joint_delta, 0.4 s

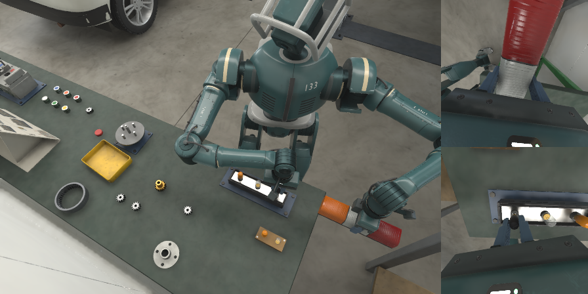R joints 80 15 -85 108 -99 95 -86, 362 11 84, 0 1 -100, -5 -100 -1, 19. L joints 88 57 -85 106 -89 94 -59, 444 262 125, -2 -1 -100, 95 -31 -1, 58. Torso joints 405. Base. Camera 767 -65 975, -52 -16 -84, -19 98 -6

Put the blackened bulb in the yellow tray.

R542559551552565543513494 L500500500500500501501490 B500500500
